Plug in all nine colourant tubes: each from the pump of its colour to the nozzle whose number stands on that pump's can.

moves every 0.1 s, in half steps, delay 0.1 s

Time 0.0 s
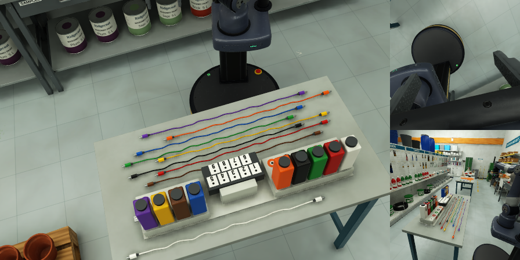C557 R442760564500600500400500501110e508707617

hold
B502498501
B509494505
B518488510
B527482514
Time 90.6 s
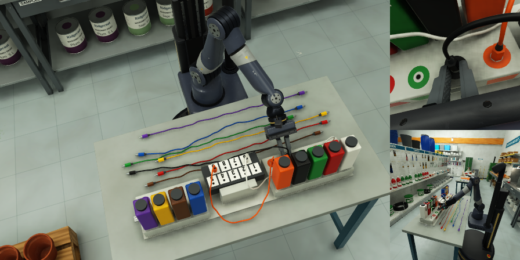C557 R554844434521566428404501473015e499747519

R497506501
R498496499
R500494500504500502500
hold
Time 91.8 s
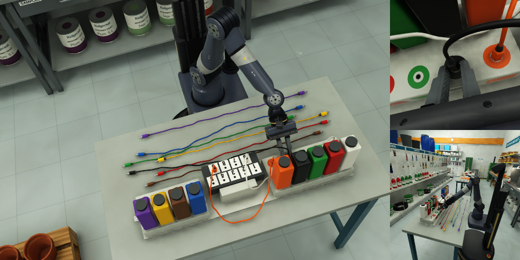C557 R554844434520570431404500473023e498747519

hold
R500498500
R499490497
R501480494
R501472489502500501500
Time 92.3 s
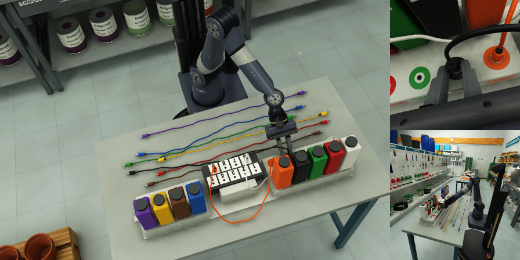C557 R554842434519570431404500473021e498746520

R501472489
R502478492502500501500
R500484496
hold
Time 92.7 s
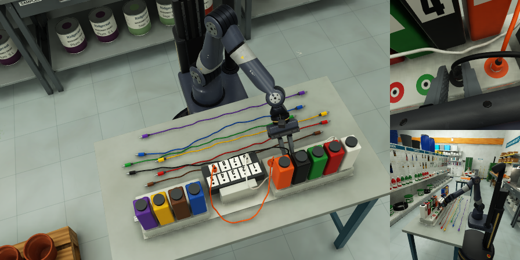C557 R555837432519571432404500473021e497746521

hold
hold
R498500499500500500479
hold
hold
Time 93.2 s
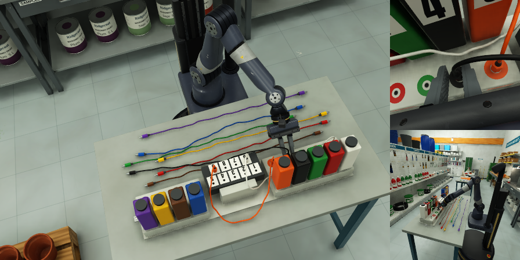C557 R555837432519571432404500473012e497746521

R499498502
hold
hold
R499500502
R497506501
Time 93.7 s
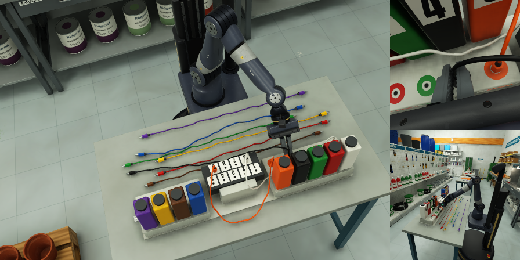C557 R555837432519571432404500473008e497746521

R496514503
R496526503
R495538504
R495546504
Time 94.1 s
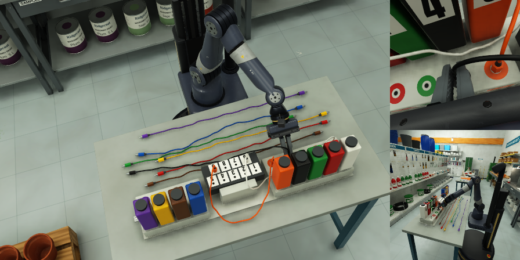C557 R555837432520568430404500473008e497746521

R495552504
hold
R495540504
R495528504
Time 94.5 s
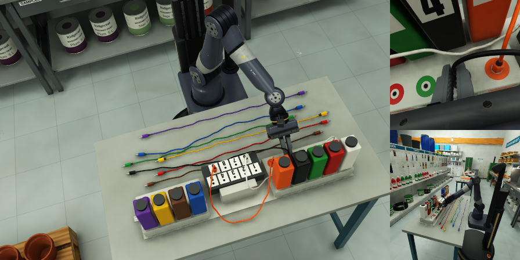C557 R555838432520567429404501473008e497746520

R496518503
R497508501
R497502501
R499500502
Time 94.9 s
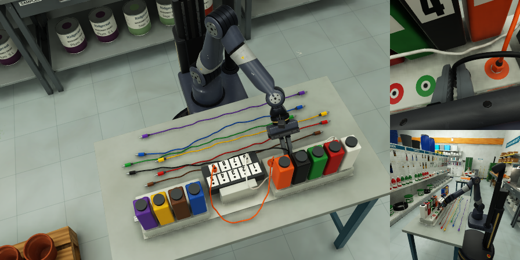C557 R555838432519570431404500473008e497746520

hold
hold
R499500502501500498516
hold
hold
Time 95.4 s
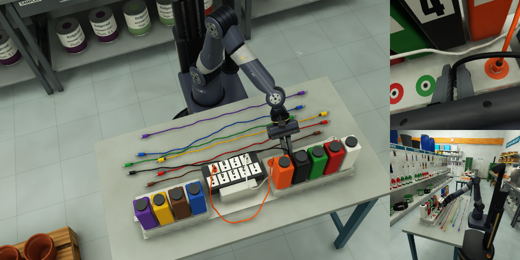C557 R555838432519571432404500473013e497746520

hold
R496496503
R495490509
R491480520501500503500
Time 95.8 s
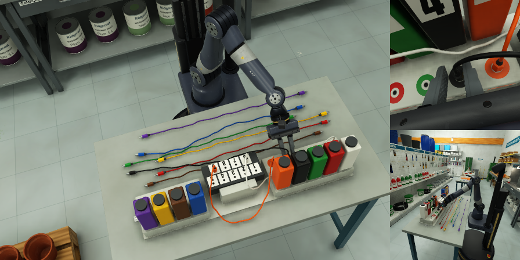C557 R555838432519571432404500473024e497746520

R488468535503498504500
R483460552505494507500
R475458568509490514500
R461462572512484520500
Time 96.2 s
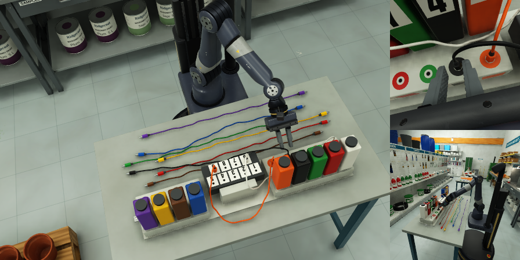C557 R552831441518573434405497470024e488743531

R440476561518480526500
R418490538521476529500
R399502511522476530500
R386510493521476532500
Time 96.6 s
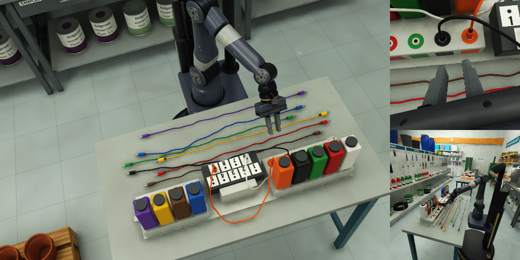C557 R537826452512584447413484454024e478741540

R379514485521476532500
R377514484521476532500
R373512483521476532500
R371512483521476532500
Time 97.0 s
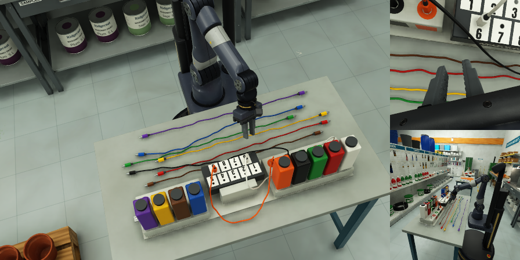C557 R512829450500593462428474435024e477741540

R371514483520476534500
R371514483520476534500
R371512483520476534500
R369510482520476534500
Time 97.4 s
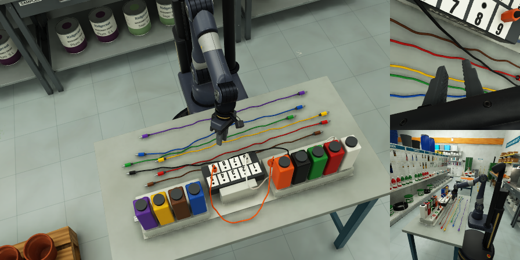C557 R488832446486596474446471421024e478741536

R368510479520476534500
R367512481520476534500
R367510481520476534500
R370508480520476534500
